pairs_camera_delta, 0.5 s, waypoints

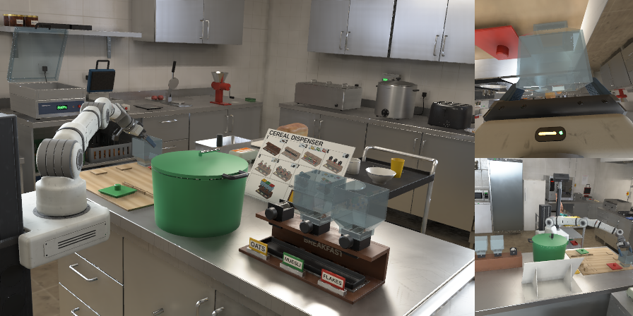R -439 -75 2319, 47 58 67, -70 -21 68, 110. Base. Camera 641, 5 -97 -25

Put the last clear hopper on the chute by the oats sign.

position x=+0 y=+0 z=+1 grip=-16 | base forward=+0 left=+0 turn_left=+0.0
